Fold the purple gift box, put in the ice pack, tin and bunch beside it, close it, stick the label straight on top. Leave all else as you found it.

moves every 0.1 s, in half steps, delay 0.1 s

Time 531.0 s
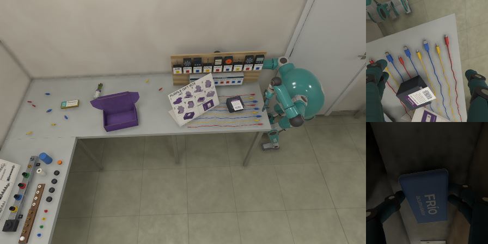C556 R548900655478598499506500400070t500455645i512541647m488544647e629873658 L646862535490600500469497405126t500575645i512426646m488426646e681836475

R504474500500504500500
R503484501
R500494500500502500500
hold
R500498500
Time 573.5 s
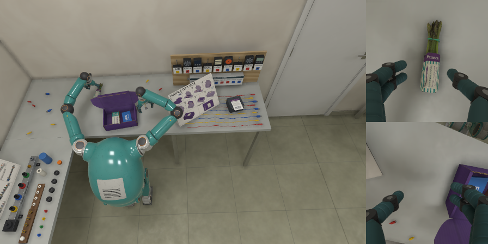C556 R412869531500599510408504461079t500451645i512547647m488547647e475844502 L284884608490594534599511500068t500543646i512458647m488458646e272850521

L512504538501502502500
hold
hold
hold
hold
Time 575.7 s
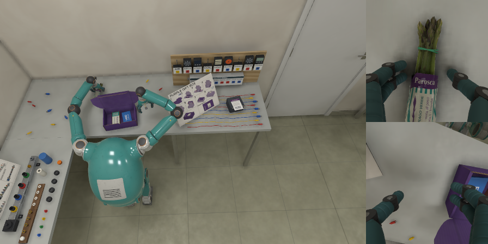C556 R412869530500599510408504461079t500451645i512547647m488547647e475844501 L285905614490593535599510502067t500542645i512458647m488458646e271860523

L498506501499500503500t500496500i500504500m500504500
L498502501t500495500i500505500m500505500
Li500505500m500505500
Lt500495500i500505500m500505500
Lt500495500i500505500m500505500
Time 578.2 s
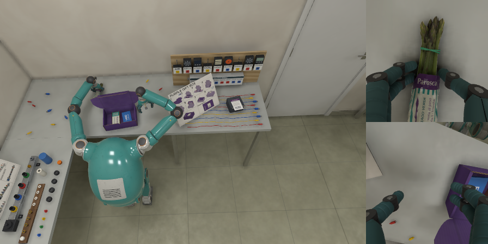C556 R412869531500600510408504461079t500451645i512547647m488547647e475844501 L285905614489593534599511502036t500528645i512476646m488474646e271860523

hold
hold
L501472502
L499442503
L502418499i500505499m500505499
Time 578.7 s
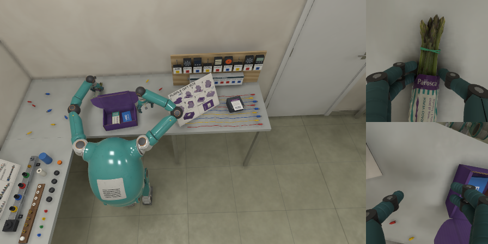C556 R412869531500600510408504461079t500451645i512547647m488547647e475844502 L284899614489593534599511502036t500528645i512476646m488474646e273858523

L499412492t500493498
L498414471500506500500
L493424447500512500500t500492498i500506499m500506499
L486452426500516500500e412470452
L485482414500518500500e399484439
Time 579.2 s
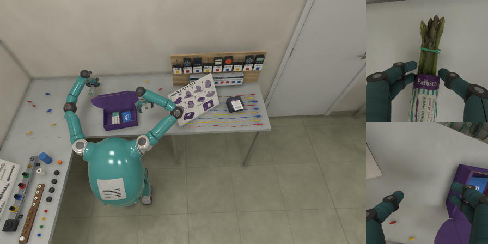C556 R412869531500600510408504461079t500451645i512547647m488547647e475844501 L283879604491593536599512494036t500528645i512476646m488474647e264847516

L484496406497522499500e400496432
L484500393497524499500e404500425
L484500380497526499500
L486500375497528499500
L492500375497528499500
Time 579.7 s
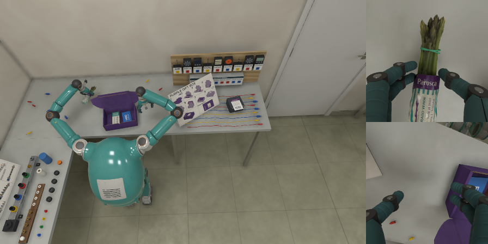C556 R412869531500600510408504461079t500451645i512547647m488547647e475844501 L279878574499593537595512472036t500528645i512476646m488474647e238847495

L503502375497528499500
L514500377497528499500
L521498377497528499500
L525500378497528499500
L528500379497528499500
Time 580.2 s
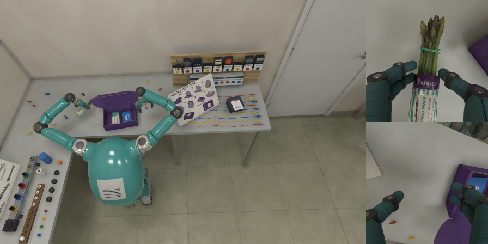C556 R412869531500600510408504461079t500451645i512547647m488547647e475844501 L283879540508593536585512448036t500528645i512476646m488474647e226848472

L534498383497530499500
L546498389497532499500
L567498409497534499500
L594498448497534499500e516478543
L615498488497532499500
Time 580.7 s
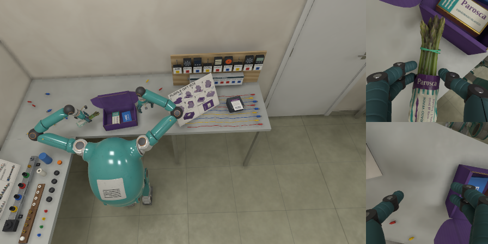C556 R412869530500599510408504461079t500451645i512547647m488547647e475844501 L299879515518593532566513426036t500528645i512476647m488474647e225847466

L623498514497530499500
L623500527497528499500
L620500530499528498500e582476613
L620498530499528498500e590478599
L617498529500528500500e595482589
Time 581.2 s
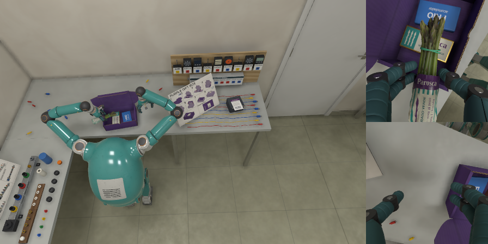C556 R412869531500600510408504461079t500451645i512547647m488547647e475844502 L332878521526594524544511411036t500528645i512476647m488474647e245839498

L613498529502526499500e594488576
L599500525502522499500e583494559
L573500518502516499500
L537498508499508498500
L510498503
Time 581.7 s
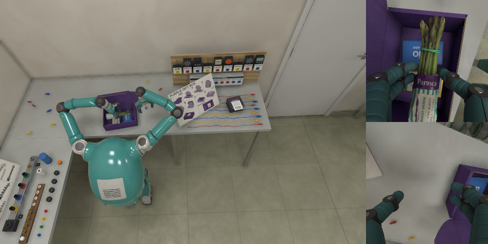C556 R413869531500600510408504461079t500451645i512547647m488547647e475844502 L355878527529594519527511404036t500528645i512476647m488474647e265837512

hold
L498500501502500499500
hold
hold
L494512513500506500500
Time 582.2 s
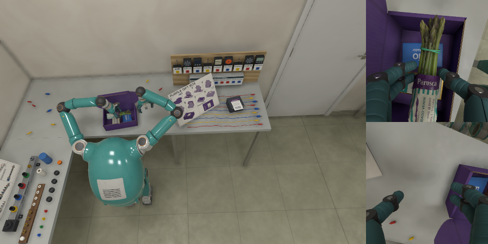C556 R412869531500600510408504461079t500451645i512547647m488547647e475844502 L355878527530593520527512404036t500528645i512476647m488474647e264838512

L489528523500510500500
L491544521
L495554508500502500500
L498554501
L500550500e496518506
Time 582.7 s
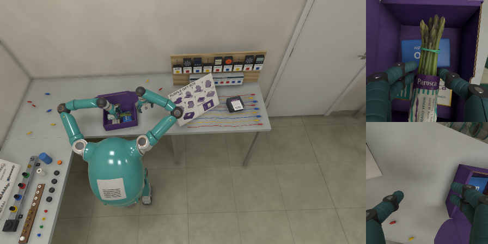C556 R412869531500600510408504461079t500451645i512547647m488547647e475844502 L353890531531593518523511403036t500528645i512476647m488474647e262845514

L500540500e497512503
L499530498e497512503
L499524498e497510503
L500518500
L500510500
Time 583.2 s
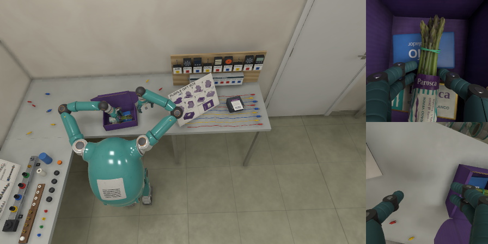C556 R412869531500599510408504461079t500451645i512547647m488547647e475844501 L353899531531593518523512403036t500528645i512476647m488474647e261848515

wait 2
Lt500496499i500503499m500503499
Lt500500499i500501500m500500501
Lt500502500i500498500m500498500
Lt500503500i500497500m500497500
Lt500503500i500496500m500496499
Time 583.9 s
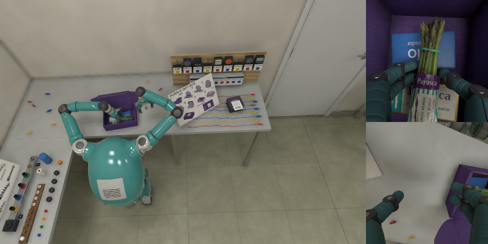C556 R412869531500600510408504461079t500451645i512547647m488547647e475844501 L353899531531593518523512403039t500530645i512474647m488473647e261848515

Lt500506500i500492500m500493500
Lt500504500
Lm500496500
Li500498500
hold
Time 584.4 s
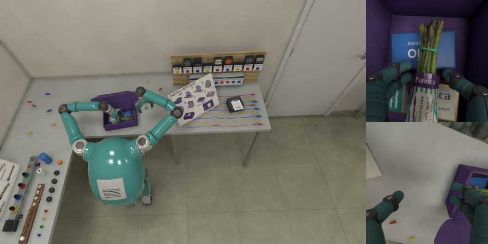C556 R412869531500600510408504461079t500451645i512547647m488547647e475844501 L353899531531593518523512403052t500535645i512466647m488466647e261848515

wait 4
L501474497
L502446493
L498426490499496498500
L491420488499486496500
L474434488495466491500e477464468
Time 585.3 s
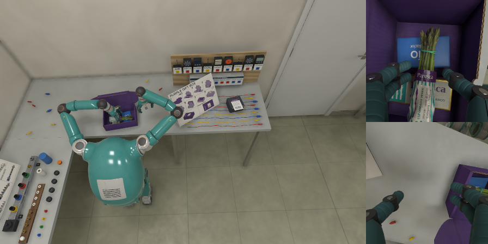C556 R412869531500600510408504461079t500451645i512547647m488547647e475844501 L353887529531593519525511404052t500535645i512466647m488466647e261842512

L459458487491448488500e461470459
L453482488491438486500
L451494488491436486500
L451500488491438486500
L452500490492438484500
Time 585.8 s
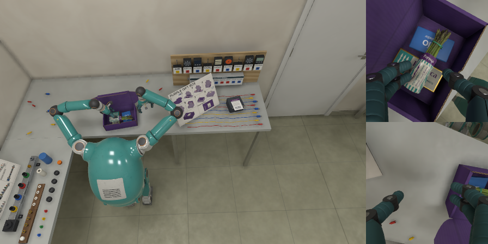C556 R412869531500600510408504461079t500451645i512547647m488547647e475844501 L341879526530591528570499429052t500535645i512466647m488466647e249838501

L453500489492436484500
L453500489491436486500e468492461
L453500489491438486500e472492459
L453500489491438486500e474496463
L452500490491436486500
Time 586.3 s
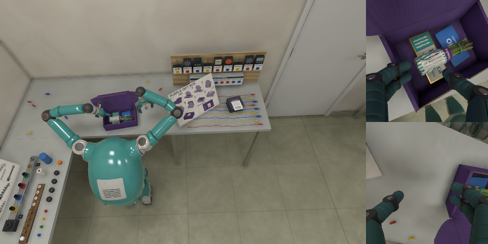C556 R412869531500600510408504461079t500451645i512547647m488547647e475844502 L328879523524589538596482481052t500535645i512466647m488466647e240837490

L452500490490436484500
L452502490490436484500
L454500491491438486500
L454500491491438486500
L454500491491436486500
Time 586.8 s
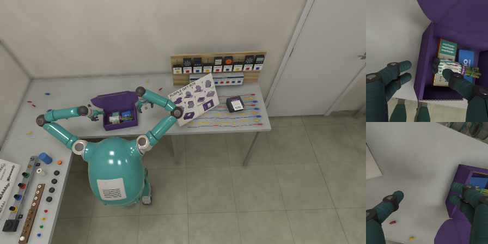C556 R412869531500600510408504461079t500451645i512547647m488547647e475844501 L315879520513590542587469539052t500535645i512466647m488466647e234838482

L452500490491436486500
L452500492491436486500
L452500492490436484500
L454500491490438484500
L454500491491438486500
